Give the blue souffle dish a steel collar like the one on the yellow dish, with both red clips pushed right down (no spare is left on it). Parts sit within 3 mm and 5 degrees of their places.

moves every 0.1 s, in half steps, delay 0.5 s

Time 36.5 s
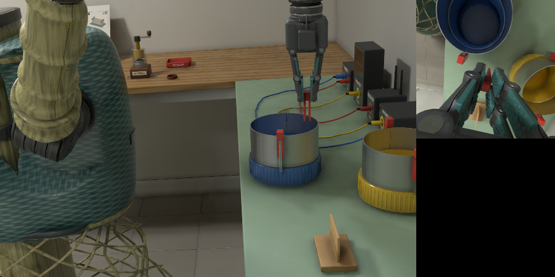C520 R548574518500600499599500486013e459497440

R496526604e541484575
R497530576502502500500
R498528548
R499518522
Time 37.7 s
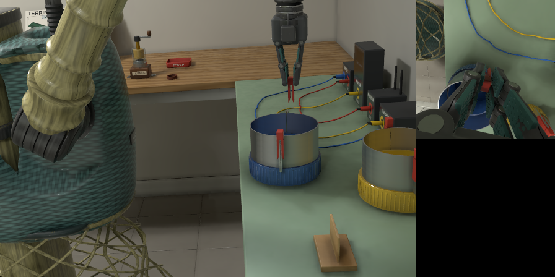C520 R547580563500600500598500480013e477486472

R496518494
R498520500
R500528500500498500500e514510499
R500536500e516512499
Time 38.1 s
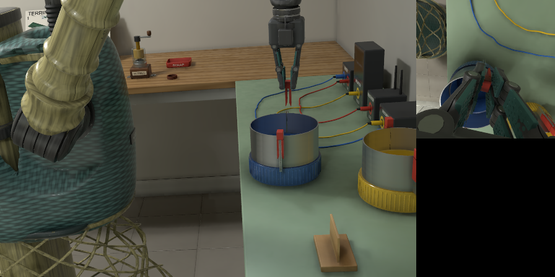C520 R544582558500600501598500481013e474487468

R500540500e516510503
R500536502e516508505
R500526502e512506504
R500518500e506504502
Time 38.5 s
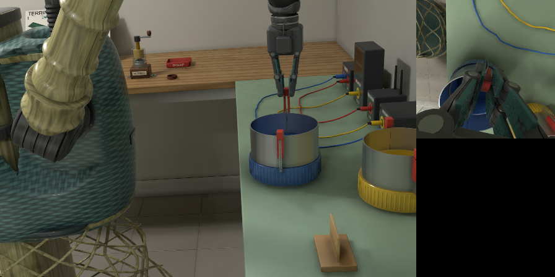C520 R544587557500600500598500481013e475488467

Re502502502
R498502500
hold
hold
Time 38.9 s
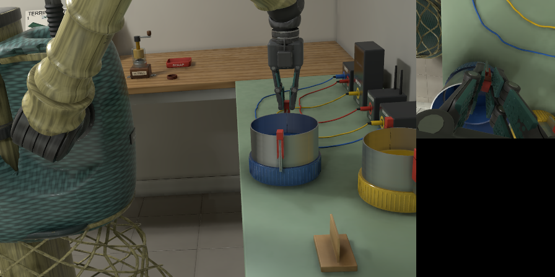C520 R544594558500600500598500482013e478490468

R500502500500500500513
hold
hold
hold
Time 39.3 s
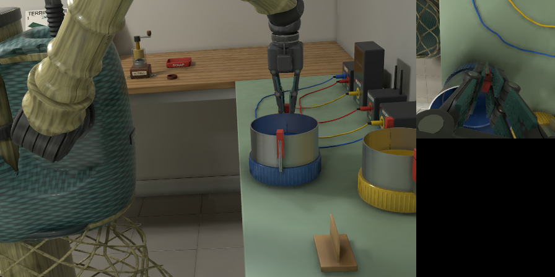C520 R543595557500600500598500482013e478490468

R500496502500500500534
R500478502
R500456498500500500540
R495434484500500500540e471490479
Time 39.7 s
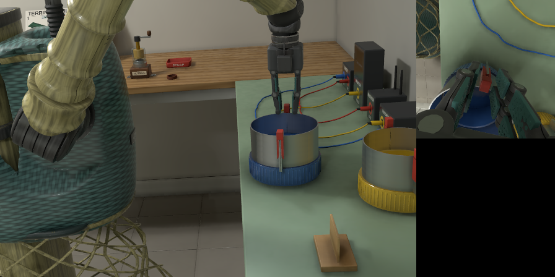C520 R543596557500600500598500482026e478490468

R493424468500500500538e461492463
R488430438e448498444
R481442415e437508428
R478450405e435514422
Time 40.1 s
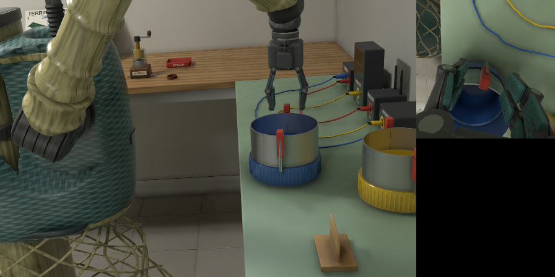C520 R544591557500600500598500482074e476489467

R479456409e441516430
R483468431e456514450
R490480454e471510469
R495490478e488504488
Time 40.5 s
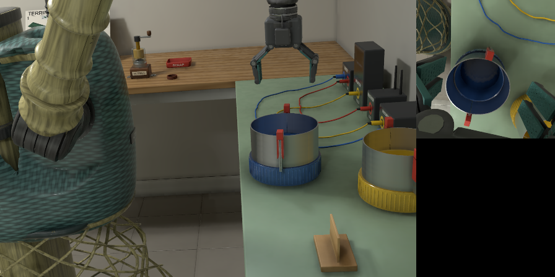C520 R541576545500600501598500482112e465488455

Re498500500
R500500502
hold
R500504498498500500460
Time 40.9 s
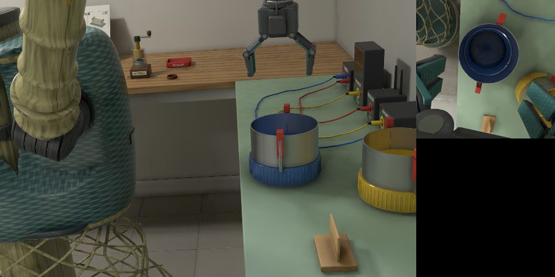C520 R537568529500600501598500482112e454492443

R498520488498500500460
R497540476500500500460
R496564458500502500460
R494576446500502500484e496540454
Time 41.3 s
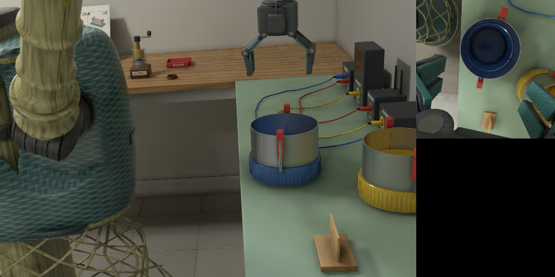C520 R537568528500600500598500482112e453492443

R492564454
R495542466
R497518484
hold
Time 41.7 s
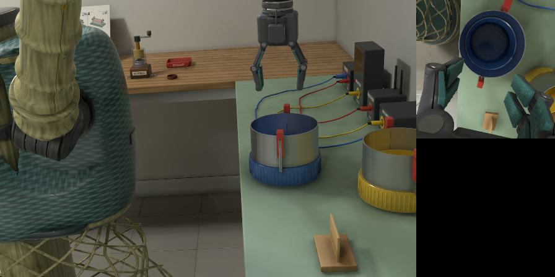C520 R536576522500600500598500481060e453495439

R500500502
hold
R500502500500500500474
R498516494
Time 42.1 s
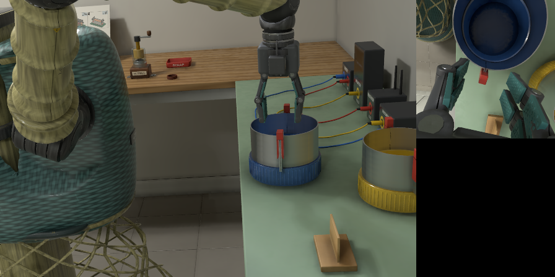C520 R535587515500600500598500481060e452501432

R498532488
R498538492
R500532498500498500466
R500518500
hold
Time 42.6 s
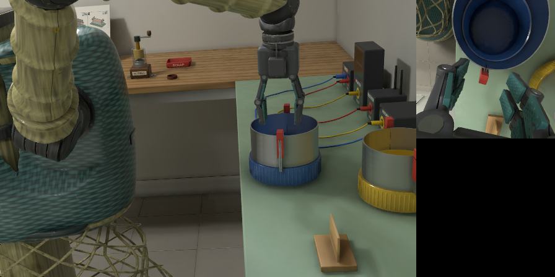C520 R535587514500600500598500481046e452501432

R498502502
R500502504
R500502506
hold
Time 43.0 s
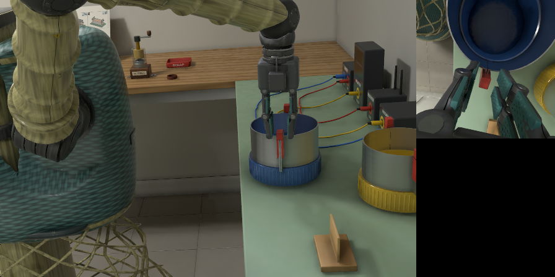C520 R535595513500600500598500482013e453503431

hold
hold
R500500500
hold
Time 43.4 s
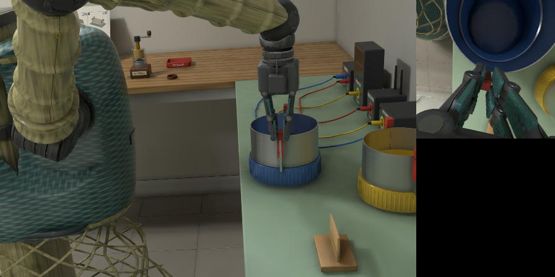C520 R535595513500600500598500482013e454503431

hold
hold
R500500502500500500513
hold
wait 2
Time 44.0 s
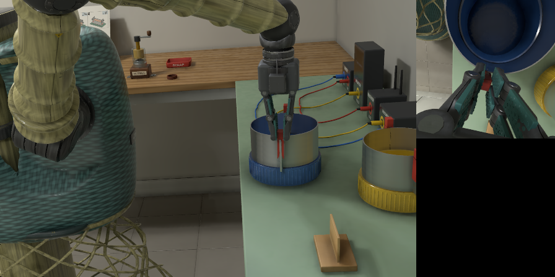C520 R535595513500600500598500482013e454503431

R500490500500500500534
R500472500
R500450504
R501428514
R505422532500502500540e497474526
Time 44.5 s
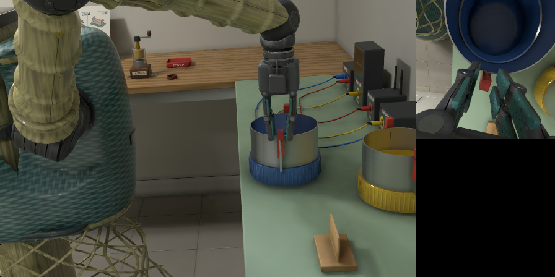C520 R535595513500600500598500482026e454503431

R510438564500500500540e520466547
R515460587500500502540e539460569
R520476603e549460580
R518486607e551464582
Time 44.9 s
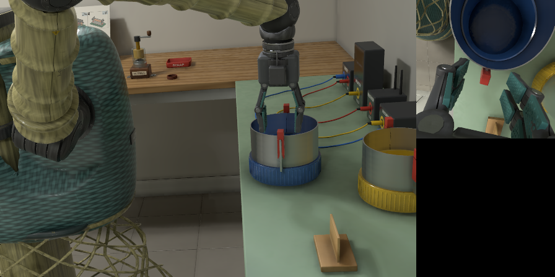C520 R535587514500600500598500482060e451500433

R518490603e549470580
R518490593e541478573
R513494572e530486555
R508496546e519492533
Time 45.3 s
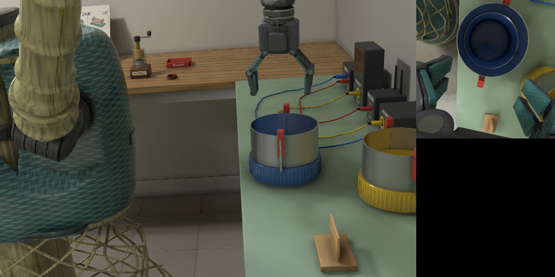C520 R538575529499600500598501481108e458491446

R503498518e508498512
Re502502500
hold
hold
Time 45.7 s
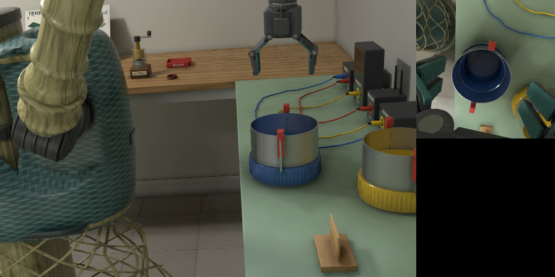C520 R542572552499600500598501481112e467486462

hold
hold
hold
hold
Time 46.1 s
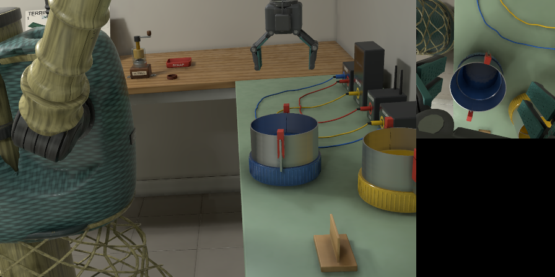C520 R542572554499600500598501481112e468485464

hold
hold
hold
hold
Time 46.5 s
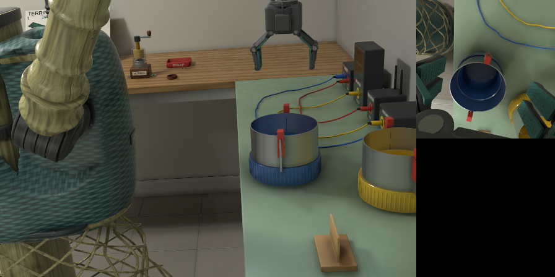C520 R542572554499600500598501481112e468485464

hold
hold
hold
hold
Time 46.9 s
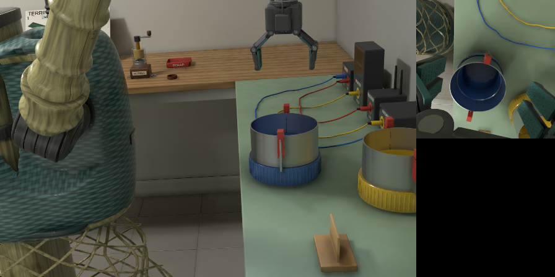C520 R542572554499600500598501481112e468485464

done
